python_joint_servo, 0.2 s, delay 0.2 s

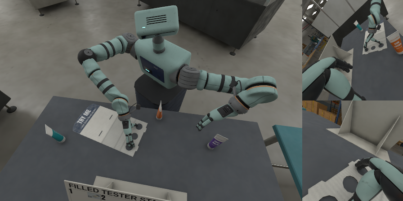R joints 115 25 -99 96 70 -35 99, 463 180 7, -20 34 -92, 81 59 4, 81, tips 13 -20 98, 18 98 99, 4 100 99. L joints 125 144 -74 121 161 -109 22, 278 436 244, 0 0 -100, -90 43 0, 81, tips 13 10 103, 18 -89 104, 3 -90 105. Torso joints 168. Base. Camera 620 415 735, -44 -37 -82, -67 74 3
right.servo_j([2.012, 0.445, -1.724, 1.681, 1.222, -0.605, 1.736])
right.gripper.move(0.081)
right.move_thumb(0.013, -0.020, 0.098)
right.move_index(0.018, 0.098, 0.099)
right.move_middle(0.004, 0.100, 0.099)
left.servo_j([2.184, 2.509, -1.287, 2.107, 2.812, -1.901, 0.392])
left.gripper.move(0.081)
left.move_thumb(0.013, 0.010, 0.103)
left.move_index(0.018, -0.089, 0.104)
left.move_middle(0.003, -0.090, 0.105)
torso.move(0.168)
base.move(0.000, 0.000, 0.000)

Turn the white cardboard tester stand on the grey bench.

right.servo_j([2.013, 0.425, -1.720, 1.679, 1.226, -0.620, 1.755])
right.move_index(0.018, 0.099, 0.099)
right.move_middle(0.002, 0.097, 0.101)
base.move(0.005, -0.005, -0.003)
